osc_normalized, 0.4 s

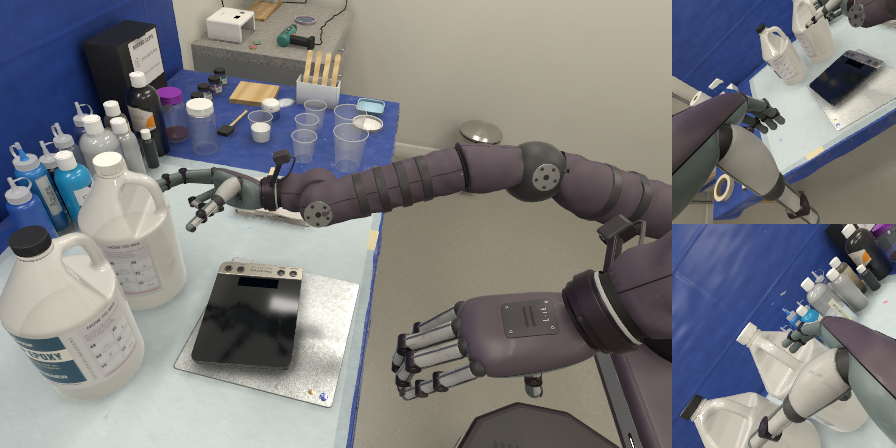R 983 -67 238, 65 75 -6, 75 -66 -5, 114, tips 15 -25 137, 23 109 141, 7 109 141, -9 32 70, -22 31 63. L 521 182 309, 0 0 -100, -100 0 0, 114, tips 15 24 137, 21 -109 141, 4 -109 141, -13 -110 136, -28 -111 118. Camera 657 428 713, 8 -74 -67, -98 -17 8

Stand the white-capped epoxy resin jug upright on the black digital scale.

[-0.066, 0.119, 0.002, -0.001, 0.004, 0.045, -1.00, 0.000, 0.000, 0.000, 0.000, 0.000, 0.000, 0.000, 0.000, 0.000, 0.000, 0.000, 0.000, 0.000, 0.000, 0.000, 0.001, -0.003, 0.000, 0.000, 0.000, 0.000, -1.00, 0.000, 0.000, 0.000, 0.000, 0.000, 0.000, 0.000, 0.000, 0.000, 0.000, 0.000, 0.000, 0.000, 0.000, 0.000]
